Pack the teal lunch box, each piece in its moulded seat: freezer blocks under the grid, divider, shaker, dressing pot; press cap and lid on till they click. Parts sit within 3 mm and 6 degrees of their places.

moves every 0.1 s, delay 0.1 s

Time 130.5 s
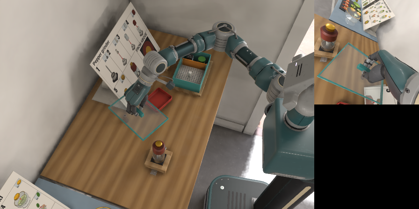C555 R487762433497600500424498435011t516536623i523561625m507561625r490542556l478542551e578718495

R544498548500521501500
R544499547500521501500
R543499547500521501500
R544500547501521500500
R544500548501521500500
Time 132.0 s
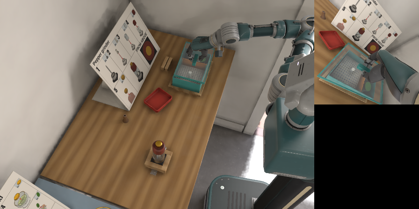C555 R547763500494600507406492532011t516536623i523561625m507561625r490542556l478542551e656713491

hold
Rt501519493m499489495r500501500
hold
hold
hold
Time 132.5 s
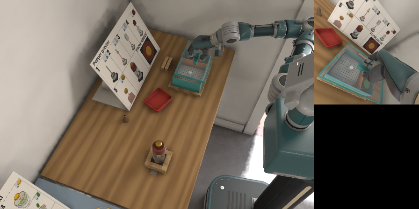C555 R548763501495600507406493533011t516535623i523561625m506561625r490543556l478542551e656713491

hold
hold
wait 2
R498505499500499502500
R496511500500499503500
R496515501500499503500
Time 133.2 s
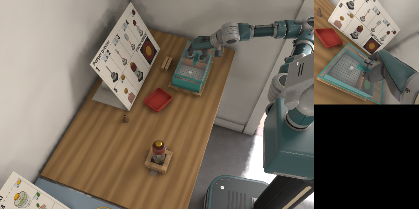C555 R547766501493599507406491532011t516535623i523561625m506561625r490543556l478542551e656713491

R497514500500499503500
R499510499
R500506499
R500504499
R500503499
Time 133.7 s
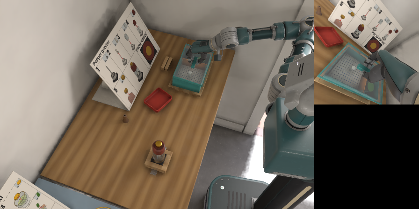C555 R546771501490599507406489532011t516535623i523561625m506561625r490543556l478542551e655713492

R498502503
R497501506
R497502505499500499500
R498503502497500498500
R498504501496500497500
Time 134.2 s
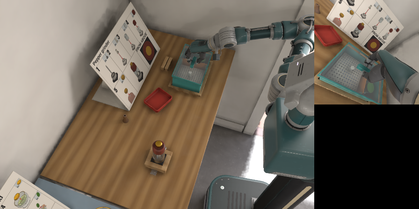C555 R545772503492600505406490532011t516535623i523561625m506561625r490543556l478542551e653713493

R498505501496500497500
R500504499497500498500
R501503497
hold
hold
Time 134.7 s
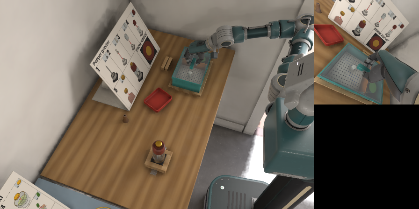C555 R544775503495600500405495532011t516535623i523561625m506561625r490543556l478542551e652712494

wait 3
R501501498t502524490i498487494m499487493
R501503498t502525489i498486494m499486493
R501505498t502527489i498484494m499484493
R501507499
R501509499500500499500
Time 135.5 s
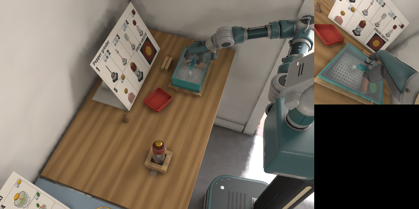C555 R545775503494600501405494532010t515536623i523561625m506561625r490543556l478542551e652712494

R501511499
R501513499
R501516499t504528487i498485494m500485493
R501517499
R499500499500500499500
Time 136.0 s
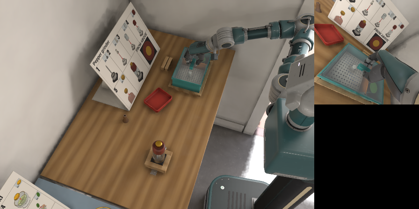C555 R545776503493600501405493532010t516536623i524561625m507561624r490543556l478542551e651712494

R500500499
hold
hold
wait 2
R500501498499500499500t501519493i498490497m498490496
R499500498t500505498i500498499m500498499
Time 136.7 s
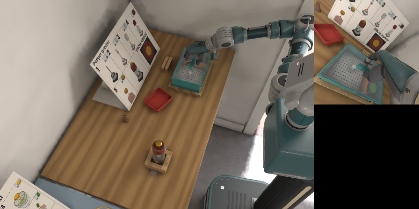C555 R544775503494600501405494532010t516536623i524561625m508561625r490543556l478542551e651712494

Rt500499500i500501500m500501500
Rt500499500i500501500m501501500
Rt500499500i500502500m500501500
Ri500501500m500501500
hold
Rt501500500i500499500
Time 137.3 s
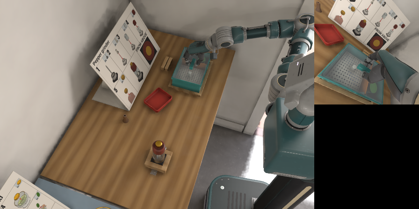C555 R544775503495600500405495532016t516533624i524563625m507564625r490543556l478542551e651712494

R500499499
hold
R500497499t501498500i500502500m500503500
R500489499t500489500i500508500m500508500r500498503l500499504
R501478499t499486500i500511500m499510500r500499503l500499503
R503467497t498489501r500498506l501498506
R508462495t499498501i500501500m499501500r500500504l500500503
R520459492t499496500i500504500m500504500r500500504l500500503e522500488
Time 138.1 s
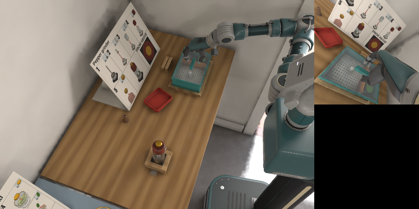C555 R545766503495600501405495532039t515520624i524574625m507573625r490541561l478540556e654711493

R532459488t500491500i500509500m500509500r500500502l500500502e532501481
R539461485t500489500i500511500m500511500r500500502e535504477
R539465485r500500502
R531473488l501500501
R522481491r500499501
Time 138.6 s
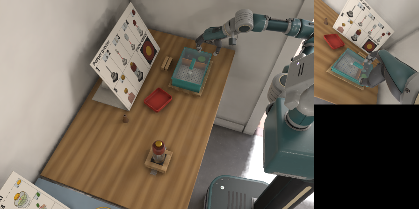C555 R561746497495600501405495532059t515510624i524583625m506584625r490541565l478540558e669712482

R511490495r500499501
Rl500499501
R499500499
hold
hold
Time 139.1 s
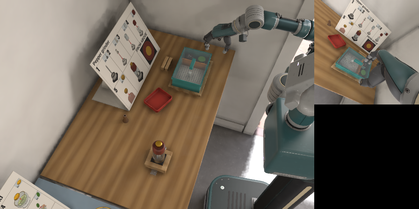C555 R566743496495600501405495532060t515509624i524584625m506584625r490540566l478539560e671713480

hold
hold
hold
hold
hold
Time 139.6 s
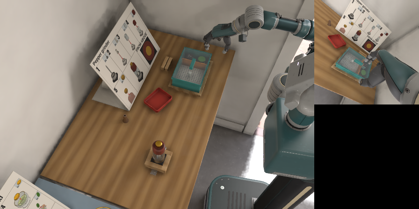C555 R565743496495600500405495532060t515509624i524584625m506584625r490540566l478539560e671713480

hold
hold
hold
hold
hold
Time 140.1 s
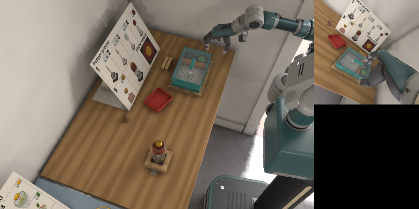C555 R565743496495600500405495532060t515509624i524584625m506584625r490540566l478539560e671713480

done
